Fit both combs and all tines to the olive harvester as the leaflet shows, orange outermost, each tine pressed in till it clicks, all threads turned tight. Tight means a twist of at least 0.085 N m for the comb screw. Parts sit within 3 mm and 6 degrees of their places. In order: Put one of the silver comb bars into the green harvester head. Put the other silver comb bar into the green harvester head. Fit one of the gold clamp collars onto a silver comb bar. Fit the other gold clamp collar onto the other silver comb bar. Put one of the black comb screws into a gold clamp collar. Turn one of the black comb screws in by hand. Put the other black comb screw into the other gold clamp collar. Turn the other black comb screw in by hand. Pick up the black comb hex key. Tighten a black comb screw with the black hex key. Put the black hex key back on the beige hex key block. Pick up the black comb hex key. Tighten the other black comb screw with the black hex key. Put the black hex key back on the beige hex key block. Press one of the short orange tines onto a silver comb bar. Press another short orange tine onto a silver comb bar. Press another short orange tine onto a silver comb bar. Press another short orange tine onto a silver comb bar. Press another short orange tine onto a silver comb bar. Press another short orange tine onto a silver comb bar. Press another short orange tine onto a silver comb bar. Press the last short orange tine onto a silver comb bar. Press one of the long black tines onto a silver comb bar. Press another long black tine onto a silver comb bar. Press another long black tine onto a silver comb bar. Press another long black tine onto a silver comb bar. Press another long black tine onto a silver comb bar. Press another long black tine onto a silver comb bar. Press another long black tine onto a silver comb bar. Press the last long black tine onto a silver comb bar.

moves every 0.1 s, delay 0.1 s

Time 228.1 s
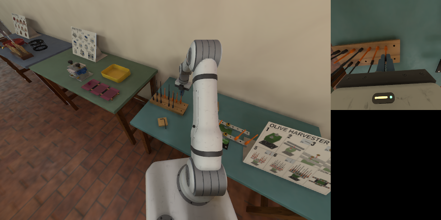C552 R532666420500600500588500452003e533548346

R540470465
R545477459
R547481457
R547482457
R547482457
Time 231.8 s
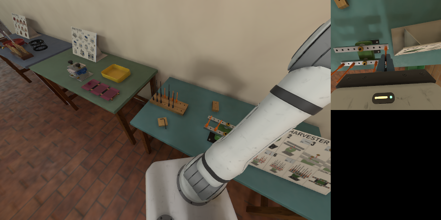C552 R624642336500600500588500452003e567523295

R500510500
R500509500
hold
hold
hold
R499502500
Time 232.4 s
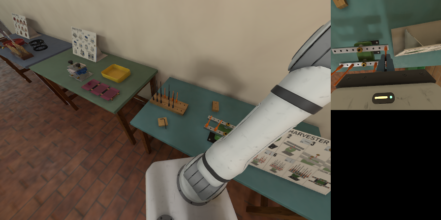C552 R624643337500600501588500452003e568523296

R499498500
R499497500
hold
hold
R500497500499500500514
hold
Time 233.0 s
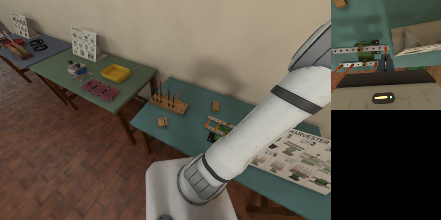C552 R624643336500600500588500452003e567523295

hold
hold
hold
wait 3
R500493500
R500479500
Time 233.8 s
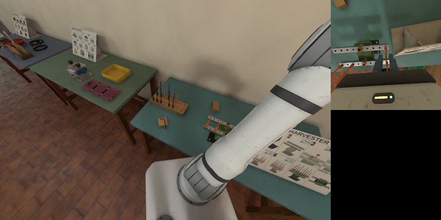C552 R624643336500600500588500452017e567523295

R492470506
R479470518
R465481531
R456495540
R451507543
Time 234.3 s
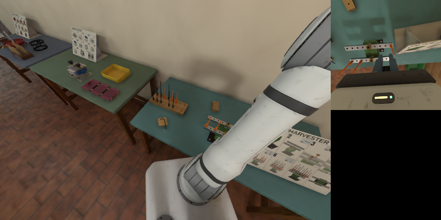C552 R614631345501600500588499452017e557519294

R450511545501500501500
R449512545
R449512545501501501500
R450511545
R450511545
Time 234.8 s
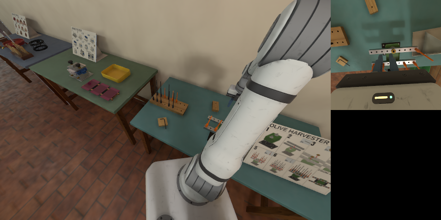C552 R589636367500600500587499451017e552521304

R449511545
R449511545
R449511545
R450512545
R450512545
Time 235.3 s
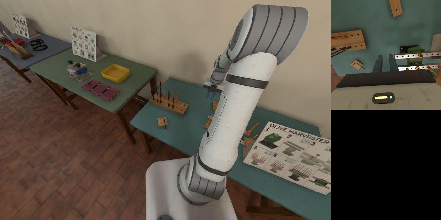C552 R564641389500600499587499451017e544527319

R450511545
R449511545
R449511545
R450511544
R452511543501501501500
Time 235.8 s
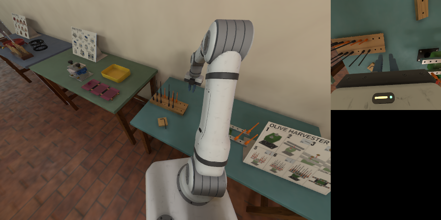C552 R539646411501600499587499451017e534538335

R459509537
R471507526
R483504515
R491502508
R495501504
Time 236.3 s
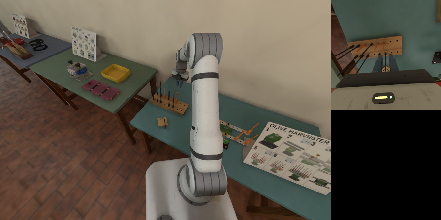C552 R524650425500600500587500450017e528546344

R498500502500500500500
hold
hold
hold
hold
R501512500
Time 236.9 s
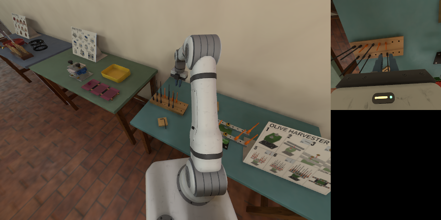C552 R523650425500600500587500450017e528547344

R501527500
R501542499
R500547500
R500542499
R500531500
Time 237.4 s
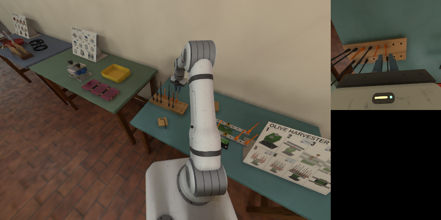C552 R523669425500600500587500450017e528555351

R500516499
hold
hold
hold
hold
R500500500500500500482
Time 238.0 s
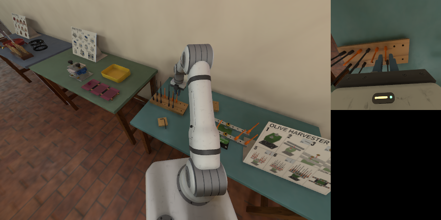C552 R523673425500600500587500450017e528557352

hold
hold
hold
R500499500
hold
R500492500
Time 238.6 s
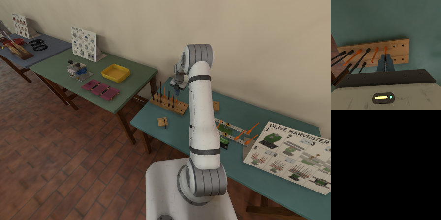C552 R523673425500600500587500450003e528557352

R501478499
R509467491
R524463478
R538468465
R546474458
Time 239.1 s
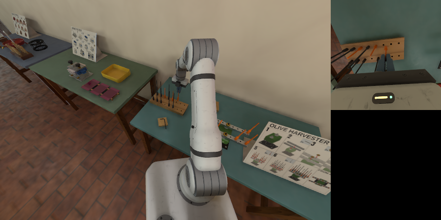C552 R529660420500600500587500450003e532545343

R548479455
R549481455
R549481454
R549481454
R549481454
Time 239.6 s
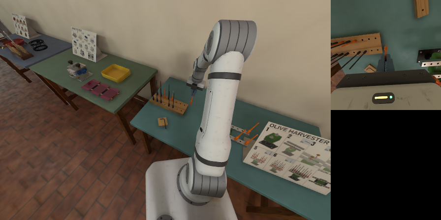C552 R553650398499600501587501450003e543531325

R550482455
R550482455
R550481455
R550481454
R550481454
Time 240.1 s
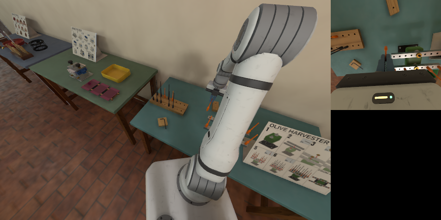C552 R577641375499600501587501450003e550522307

R550481454
R550481454499500499500
R549482455
R548483456
R541489464
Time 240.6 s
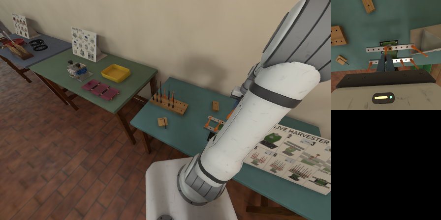C552 R602631353499600501587501450003e554518294

R527501475
R514509488
R506509495
R504504498
R502501499
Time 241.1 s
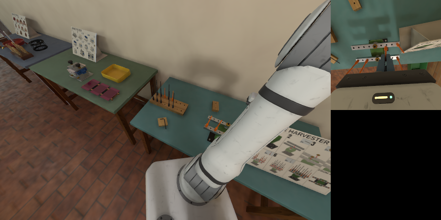C552 R612632344500600500587500450003e557519292

hold
hold
hold
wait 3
R499507499
R498514498
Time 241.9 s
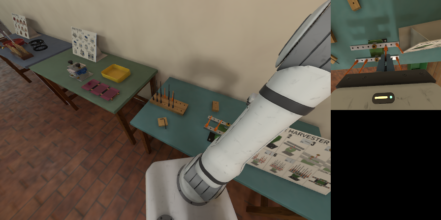C552 R612633344500600500587500450003e557519293

R499517498
R500515499
R500514500
R500513500
R500512500
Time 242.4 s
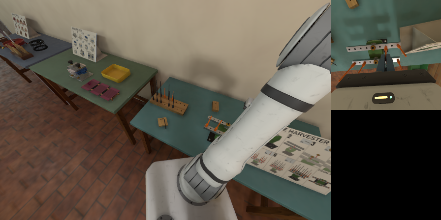C552 R612641343500600500587500450003e560521296

R500511500
R500510500
R499508500
R499508500
hold
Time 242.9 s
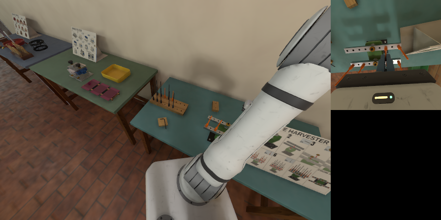C552 R612643343500600500587500450003e562521297

hold
R499502500
R499498500
R499497500
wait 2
R499497500499500500514
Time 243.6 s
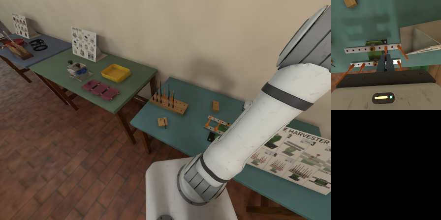C552 R612643343500600500587500450003e561521296

hold
hold
hold
hold
hold
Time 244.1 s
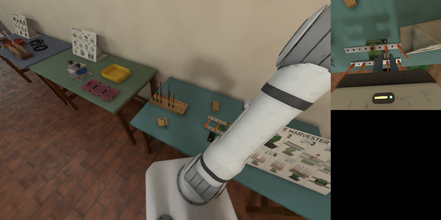C552 R611643343500600500587500450017e561521297

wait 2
R500493500
R500480500
R494471506
R481469517
R467480529
